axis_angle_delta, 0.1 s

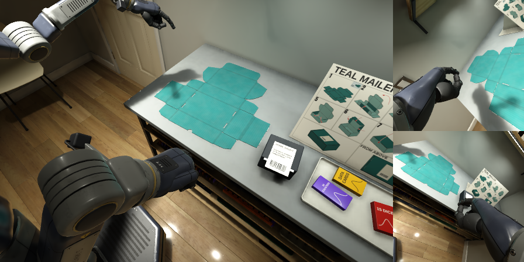R 318 -287 1091, 0 0 -100, 100 0 0, 0, tips 33 78 95, 29 110 122, 6 40 64, -10 37 59, -22 37 55. L 725 235 1088, 19 -9 -98, -88 43 -21, 0, tips 33 -78 94, 29 -110 122, 6 -40 64, -10 -38 59, -22 -37 55. Base. Camera 234 -447 1505, 42 42 -80, 68 -74 -3

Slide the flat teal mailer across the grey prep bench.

right position: 2.5 0.2 0.0; rotation: 0.02 -0.94 0.34 1.5; thumb: 0.0 0.0 0.0; index: 0.0 0.1 0.0; middle: 0.0 0.0 0.0; ring: 0.0 0.0 0.1; little: 0.0 0.0 0.0
left position: 0.0 0.0 0.0; thumb: 0.0 0.0 0.0; middle: 0.0 0.0 0.0; ring: 0.0 0.0 0.0; little: 0.0 0.0 0.0
base: 0.0 0.0 0.0
